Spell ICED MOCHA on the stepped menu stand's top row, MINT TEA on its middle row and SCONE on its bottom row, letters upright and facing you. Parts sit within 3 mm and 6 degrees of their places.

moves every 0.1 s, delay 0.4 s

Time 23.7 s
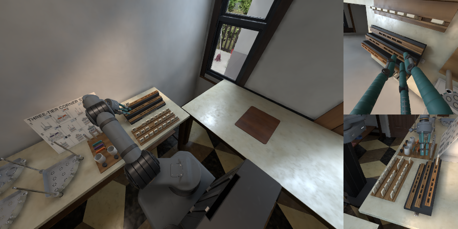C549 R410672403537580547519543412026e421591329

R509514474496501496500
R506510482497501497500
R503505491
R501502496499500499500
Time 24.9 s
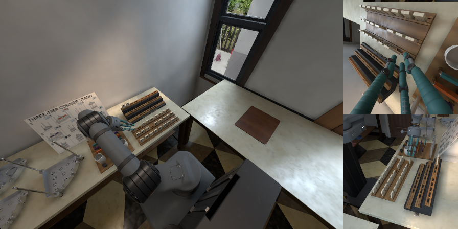C549 R419686379548579538523530407026e419595321

hold
hold
R500500500500500500483
hold
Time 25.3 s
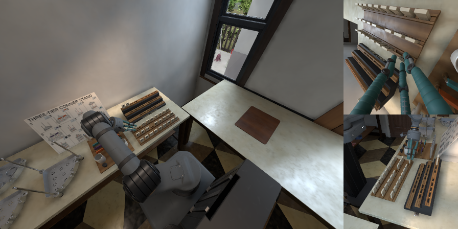C549 R420690381548579538523530407026e419597322

hold
hold
hold
R500500500500500500497
hold
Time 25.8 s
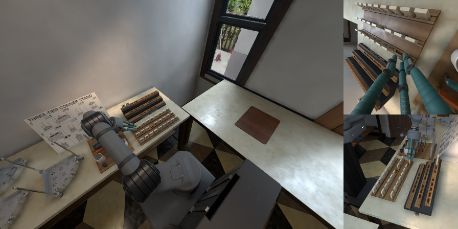C549 R420690381548579538523530407015e419597322

hold
R500496500
R500490500
R500483504501500501500
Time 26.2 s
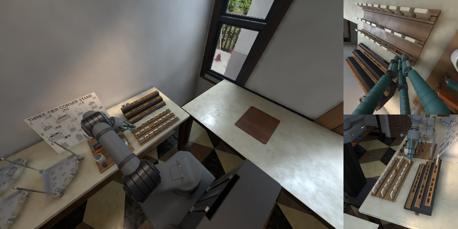C549 R420690381548579538523530407011e419597322

R499478512502500502500
R499476523502500504500
R498475534503500506500
R498474541503500506500e512492516
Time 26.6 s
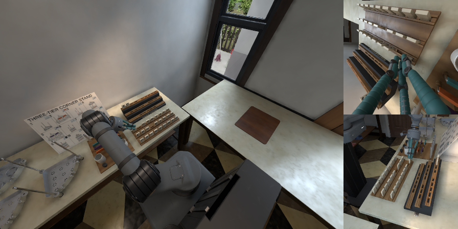C549 R420686382548579538523531408011e420594321

R496475543503500506500
R496478544504500507500
R495480545504499507500
R494481545504499507500
